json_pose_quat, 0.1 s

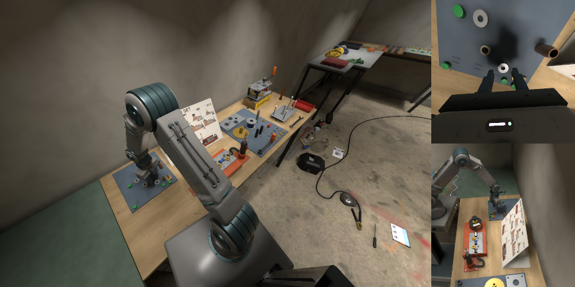R 505 179 65, 0 0 -100, 59 -81 0, 41. Base. Camera -9 108 765, 57 -36 -73, -54 -84 0
{"arm": {"position": [0.505, 0.179, 0.065], "rotation": [0.001, 0.951, 0.308, -0.001], "gripper": 0.041}, "base": [0.000, 0.000, 0.000]}

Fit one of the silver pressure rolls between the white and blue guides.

{"arm": {"position": [0.505, 0.179, 0.061]}}
